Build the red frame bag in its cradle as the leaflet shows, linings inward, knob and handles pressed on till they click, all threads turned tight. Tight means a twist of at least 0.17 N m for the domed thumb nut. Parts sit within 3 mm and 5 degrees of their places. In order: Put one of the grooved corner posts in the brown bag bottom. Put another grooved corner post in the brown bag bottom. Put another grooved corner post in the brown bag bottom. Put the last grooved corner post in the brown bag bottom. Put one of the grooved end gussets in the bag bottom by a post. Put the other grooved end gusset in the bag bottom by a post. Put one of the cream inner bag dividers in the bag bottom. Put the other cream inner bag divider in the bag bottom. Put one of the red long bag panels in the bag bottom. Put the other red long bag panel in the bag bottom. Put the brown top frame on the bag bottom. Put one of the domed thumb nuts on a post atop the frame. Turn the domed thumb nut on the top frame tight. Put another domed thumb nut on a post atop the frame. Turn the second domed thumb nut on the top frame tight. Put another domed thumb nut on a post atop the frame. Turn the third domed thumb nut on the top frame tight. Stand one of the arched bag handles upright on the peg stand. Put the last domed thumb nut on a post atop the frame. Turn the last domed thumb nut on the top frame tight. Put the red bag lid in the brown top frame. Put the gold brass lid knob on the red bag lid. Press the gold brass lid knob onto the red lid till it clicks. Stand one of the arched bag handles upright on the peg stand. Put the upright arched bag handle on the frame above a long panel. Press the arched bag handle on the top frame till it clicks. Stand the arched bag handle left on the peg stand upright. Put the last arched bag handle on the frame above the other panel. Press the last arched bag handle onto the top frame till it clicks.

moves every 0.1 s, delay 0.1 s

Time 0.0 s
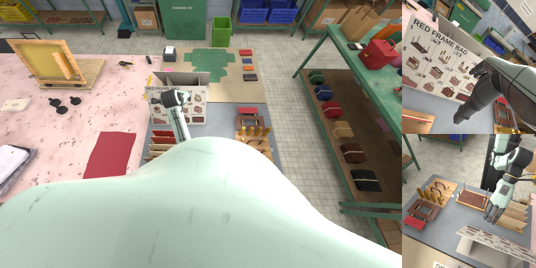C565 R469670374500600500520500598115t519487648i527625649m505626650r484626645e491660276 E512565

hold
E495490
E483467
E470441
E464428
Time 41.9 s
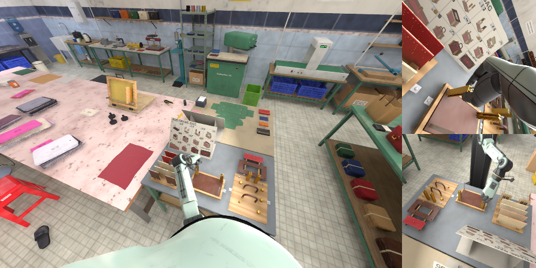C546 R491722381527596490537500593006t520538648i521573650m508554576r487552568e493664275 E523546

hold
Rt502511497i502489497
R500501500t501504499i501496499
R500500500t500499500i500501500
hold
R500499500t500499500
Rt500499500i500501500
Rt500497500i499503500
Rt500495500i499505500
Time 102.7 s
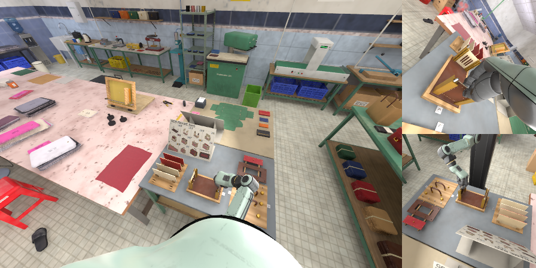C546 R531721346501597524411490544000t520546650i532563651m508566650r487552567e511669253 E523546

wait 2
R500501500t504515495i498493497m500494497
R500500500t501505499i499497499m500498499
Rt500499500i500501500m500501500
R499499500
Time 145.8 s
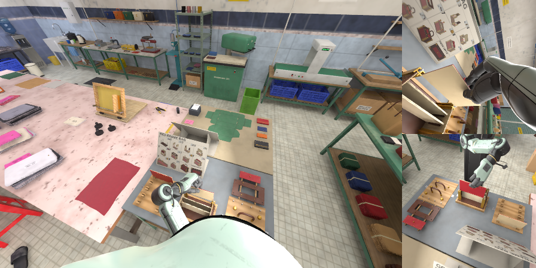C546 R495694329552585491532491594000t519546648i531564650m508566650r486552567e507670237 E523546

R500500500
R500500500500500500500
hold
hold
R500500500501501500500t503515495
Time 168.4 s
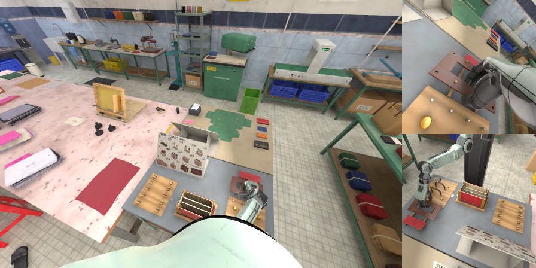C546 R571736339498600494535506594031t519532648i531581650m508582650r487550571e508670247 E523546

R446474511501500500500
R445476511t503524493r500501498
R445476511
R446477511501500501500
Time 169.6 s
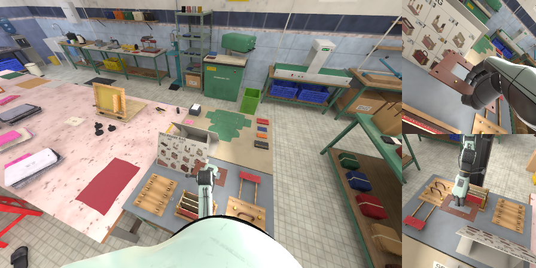C546 R508707352499600497535503593031t519532648i531581650m508582650r487551567e503670240 E523546

hold
R500500500
hold
hold
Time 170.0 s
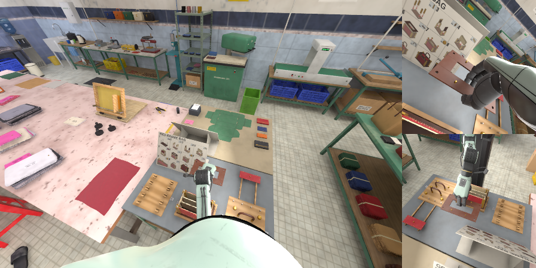C546 R507707352499600497535503594031t519532648i531581650m508582650r487551567e503670240 E523546

hold
B497500500
B489500500
B477500500
B465500500
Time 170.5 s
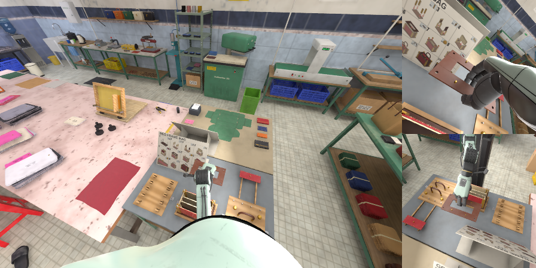C546 R506707352499600497535503594031t519532648i531581650m508582650r487551567e502670237 E523546

B455500500
B449500500
B446500500
B446500500
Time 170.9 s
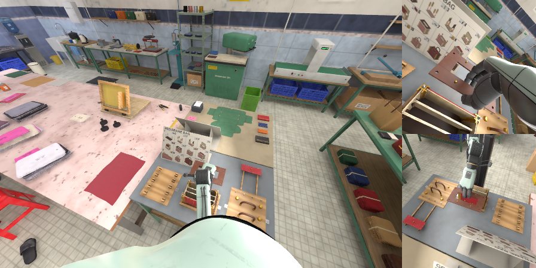C546 R507707352499600497535503594031t519532648i531581650m508582650r487551567e502670238 E523546

Rt504523494r500501500 B450500500
B457500500
B465500500
B475500500
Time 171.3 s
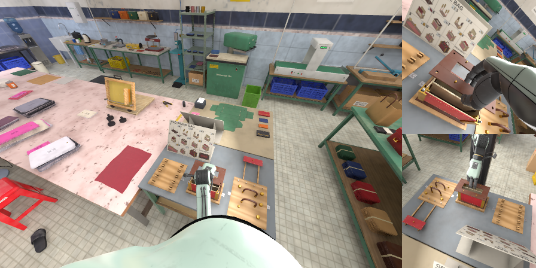C546 R507706353499600498535502594031t520531648i531581650m508581650r487552567e503670240 E523546

B488500500
hold
hold
hold
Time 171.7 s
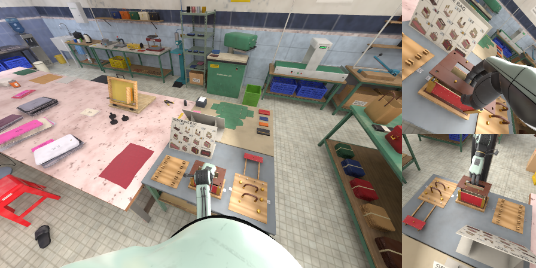C546 R507707352499600498535502594031t520531648i531581650m508581650r487552567e503670241 E523546

hold
hold
hold
hold
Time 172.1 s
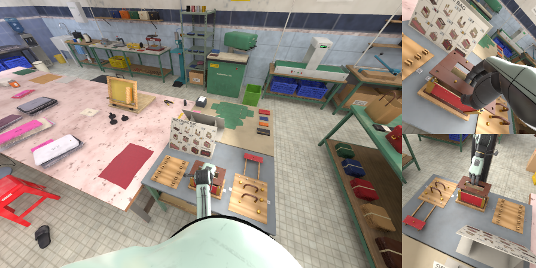C546 R507707353499600498535503594031t520531648i531581650m508581650r487552567e504670241 E523546

Rt502524493i498486496
hold
hold
R499504498
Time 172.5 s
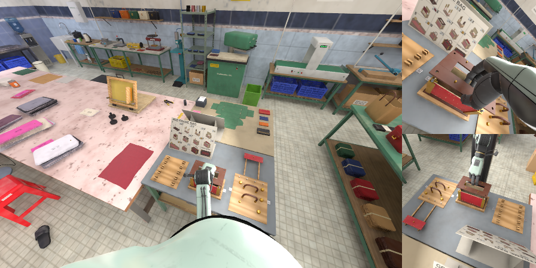C546 R507707352499600497535503594031t520531648i531581650m508581650r487552567e503670240 E523546

R499512498
R500515499
R500513499
R500507499
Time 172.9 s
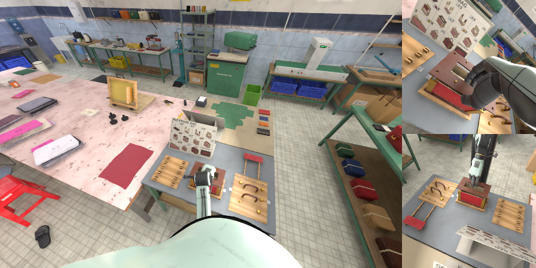C546 R507712352499600497535503594031t520531648i531581650m508581650r487552567e503670239 E523546

hold
hold
hold
hold
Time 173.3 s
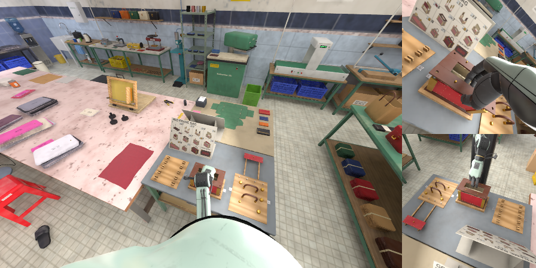C546 R507713352499600498535503594031t520531648i531581650m508581650r487552567e503670238 E523546

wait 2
R500502499
R500505499501499501500
R501506500t501524493m500488495
R501505500500500500500
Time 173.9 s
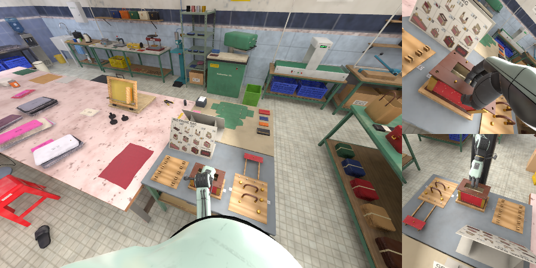C546 R507715351498600498534503594031t520531648i531581650m508581650r487552567e503670238 E523546

R500505500
R499505500
R500504500
R500501500
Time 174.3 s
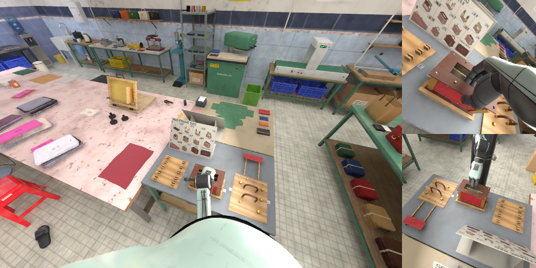C546 R507717351499600498534503594031t519531648i531581650m508581649r487552567e503670237 E523546

hold
hold
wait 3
R500495500
R500490500
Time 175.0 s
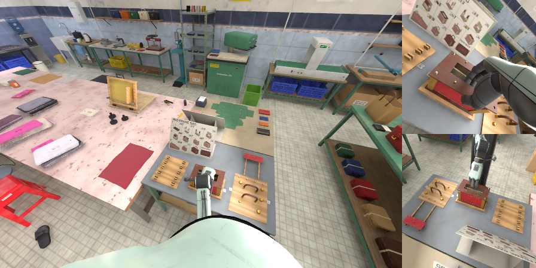C546 R507717351499600498534503594031t519531648i531581650m508581649r487552567e503670238 E523546

R500490500
R500493500
R500496500
R500498500
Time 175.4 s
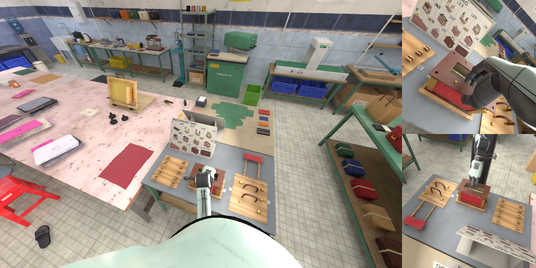C546 R507713352499600498534502594031t519531648i531581650m508581649r487552567e503670238 E523546

hold
hold
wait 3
R500501499
R500502499500501501500
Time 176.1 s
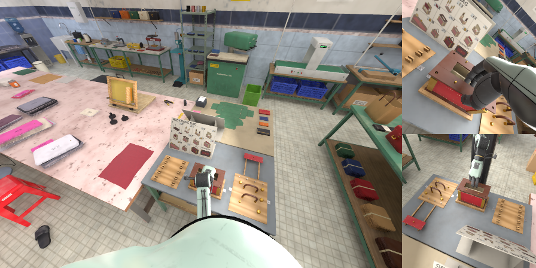C546 R507713351498600498534503594031t519531648i531581650m508581649r487552567e503670238 E523546

R500503500t503524494i498486496
R500503500501501500500
R500504500501501500500
R500505500
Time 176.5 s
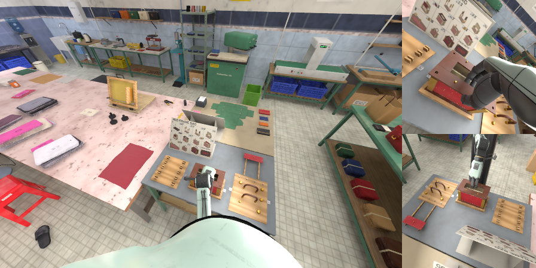C546 R507715351498600498536503593031t519531649i531581650m508581649r487552567e503670237 E523546

R500505500
R500505500
R500503500
hold
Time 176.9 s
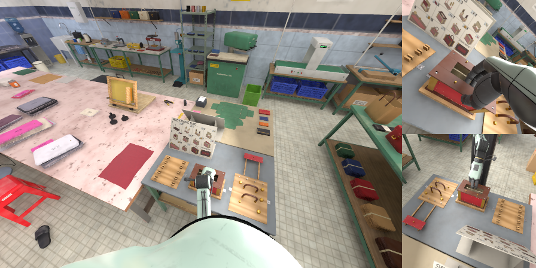C546 R507717351497600498536503593031t519531649i531581650m508581649r487552567e503670237 E523546

hold
R500501500
R500504500
R500505500
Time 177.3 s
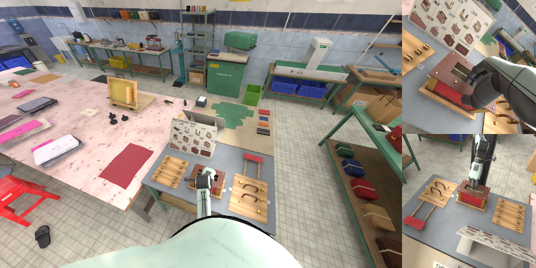C546 R507718351497600498536503593031t519531649i531581650m508581649r487552567e503670237 E523546

R500504500
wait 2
Rt502518495i499490497m500491497
Rt501506499i500496499m500497499
R500499500t500499500i500501500m500501500
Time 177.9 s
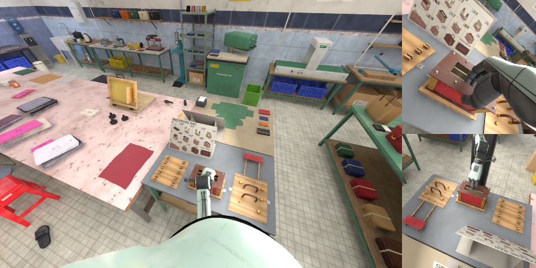C546 R507719351497600498536503593032t519530649i531581650m509581649r487552567e503670237 E523546

hold
R500499500500500500500t500499500i500501500m500501500
R500498500i500501500
R500498500t500498500i500503500m500503500
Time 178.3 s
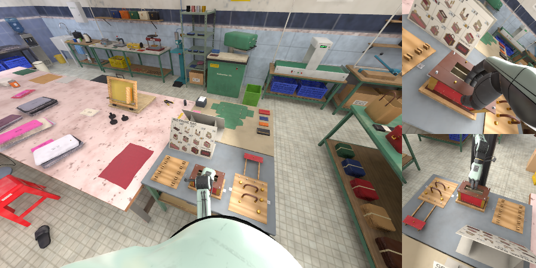C546 R507718351497600498536503593036t519528649i531583650m509583650r487552567e503670237 E523546

R500498500t500493500i500506500m500507500r500499503
Ri500506500r500499506
Rt500496500m500504500r500499506
Rr500499507
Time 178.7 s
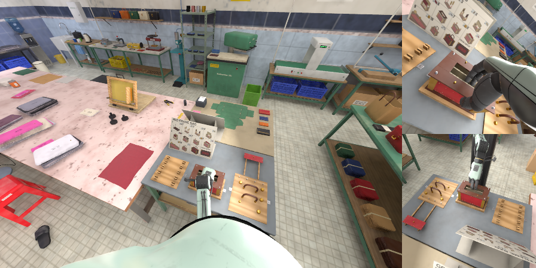C546 R507718351497600498536503593048t519522649i531589650m509590650r487551572e503670237 E523546

Rr500499506
R500498500t500503500i500498500m500499500r500498506
R500490500i500499500
R502482499t501511498i499495499m499496499r500499500
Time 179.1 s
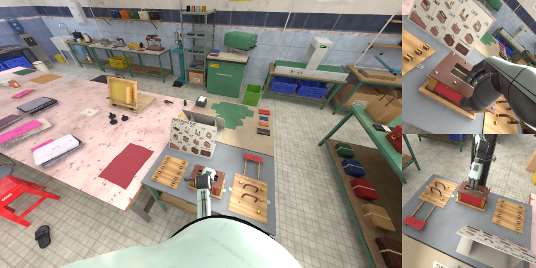C546 R507716351497600498536503593046t519524649i531588650m509589650r487549579e503670237 E523546

R509478496500501500500t500501500i500498500m500498500r500500501
R519478492t501505499i500497500m500497500r500500499
R534487486500503500500t500496501i500501501m500500501r500500501
R546499481500504499500
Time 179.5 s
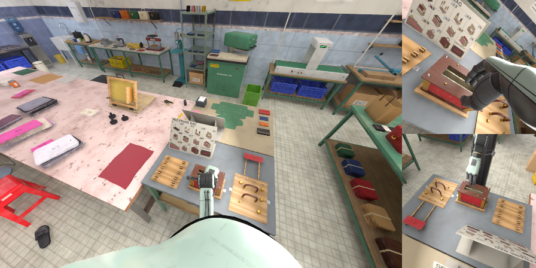C546 R515708348497600499538502592038t520529648i531586650m508586650r487548579e503670235 E523546

R551507478500504499500i500501500
R552510478500504499500
R551511478500504499500
R550512479500505499500
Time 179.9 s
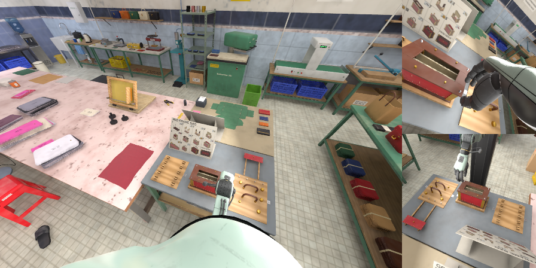C546 R538711338497600499543502590042t520526649i531587650m508587650r487548580e499670231 E523546

R551513478500505498500
R551513478500504498500
R551513478499504498500
R551512479499505498500
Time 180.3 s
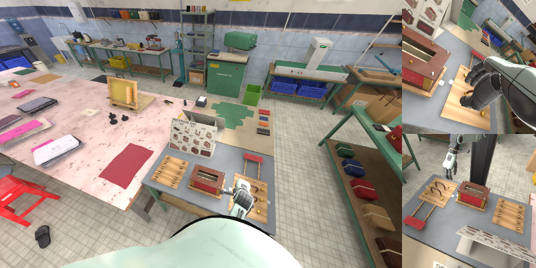C546 R560717328498600500549501587042t520526649i531587650m508587650r487548580e496670234 E523546

R551512479500505499500
R551513479500504499500
R550516479500504498500
R547520480499504498500
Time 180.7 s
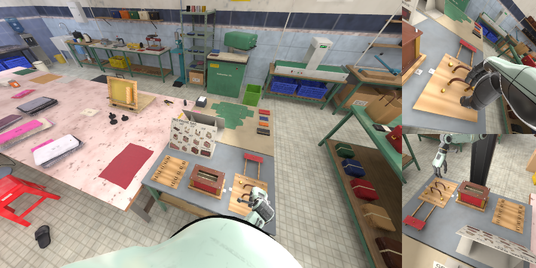C546 R582723319499600501554500584042t520526649i531587650m508587650r487548580e501670240 E523546

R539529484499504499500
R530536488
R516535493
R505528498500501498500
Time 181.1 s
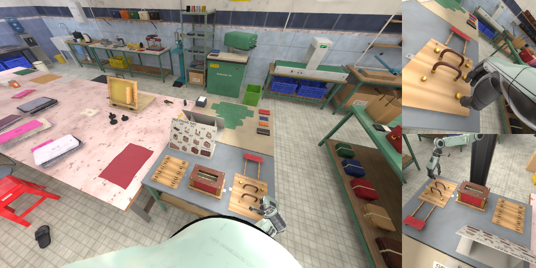C546 R595737313499600500557501582042t520526649i531587650m508587650r487548580e508670244 E523546

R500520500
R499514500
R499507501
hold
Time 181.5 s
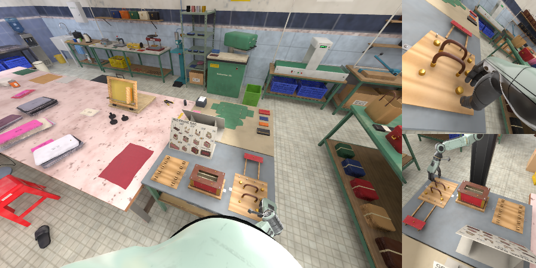C546 R596743313500600500558500582042t520526649i531587650m508587650r487548580e508670245 E523546

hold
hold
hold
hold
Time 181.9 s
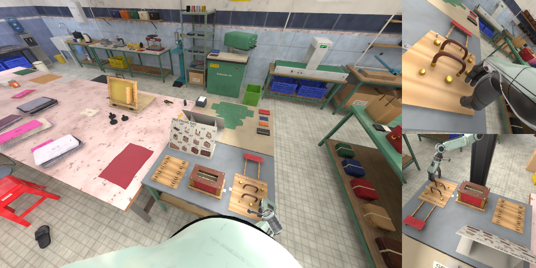C546 R596743313500600500558500582042t520526649i531587650m508587650r487548580e508670245 E523546

hold
R499498502500506500500
R497495504500512500500
R495494505500516500500
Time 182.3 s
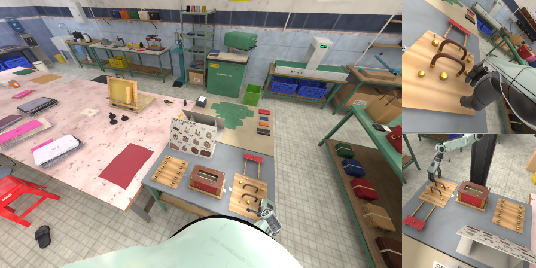C546 R595742314500600500565500576042t520526649i531587650m508587650r487548580e506670244 E523546

R493494506500519500500
R493493506500520500500
R494492506500520500500
R494493506500521500500
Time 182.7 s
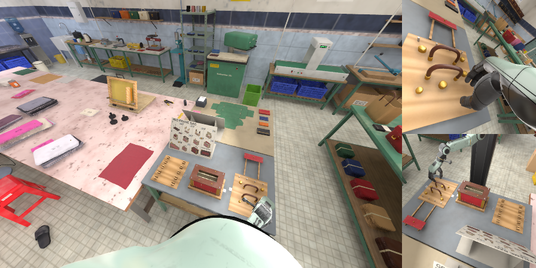C546 R592739316500600500585500553042t520526649i531587650m508587650r487548580e504670242 E523546

R494493507500521500500
R494493507500522500500
R494493507500523501500
R493495508500524501500
